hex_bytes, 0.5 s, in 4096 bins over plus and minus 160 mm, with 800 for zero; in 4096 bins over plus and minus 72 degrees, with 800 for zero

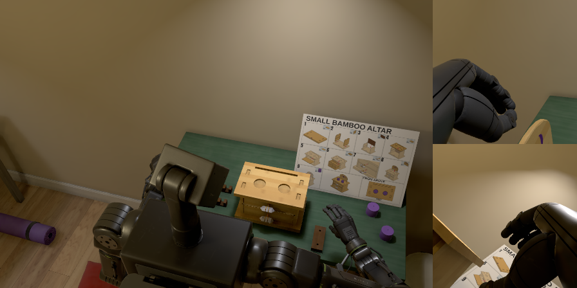R 304 1167 800, -29 50 82, -27 -86 43, 58, tips 12 4 104, 18 75 105, 3 75 105, -10 75 102, -23 77 91. L -247 1168 1082, 29 73 61, 49 43 -76, 2, tips 14 -36 100, 17 -47 103, 3 -53 104, -10 -56 102, -23 -58 92. Base. Camera 1342, -4 70 71, 100 6 0

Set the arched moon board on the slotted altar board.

23852C76AB577AE72F48180080080080080080080080080080080080080080080078885D8BB84179553AC277EE8A283980379C8238017D7814800800800800800800800800800
